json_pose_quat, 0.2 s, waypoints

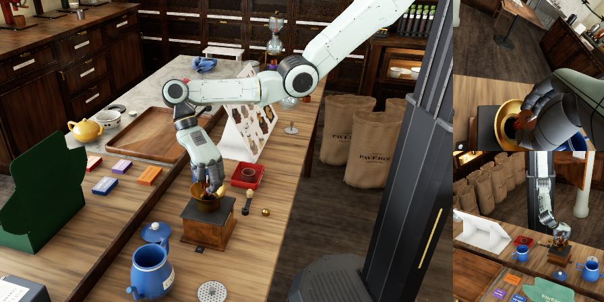R 639 122 187, 0 0 -100, -47 88 0, 31, tips 19 30 149, 31 80 150, 8 80 149, -13 52 67. Base. Camera 697 994 817, -11 -85 -52, -99 13 0
{"arm": {"position": [0.639, 0.122, 0.187], "rotation": [0.001, -0.242, 0.970, 0.001], "gripper": 0.031, "thumb": [0.019, 0.030, 0.149], "index": [0.031, 0.080, 0.150], "middle": [0.008, 0.080, 0.149], "ring": [-0.013, 0.052, 0.067]}, "base": [0.000, 0.000, 0.000]}

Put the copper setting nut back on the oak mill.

{"arm": {"position": [0.639, 0.122, 0.188], "rotation": [0.002, -0.208, 0.978, -0.002], "gripper": 0.017, "thumb": [0.021, 0.046, 0.145], "index": [0.029, 0.070, 0.147], "middle": [0.008, 0.073, 0.147]}, "base": [0.000, 0.000, 0.001]}
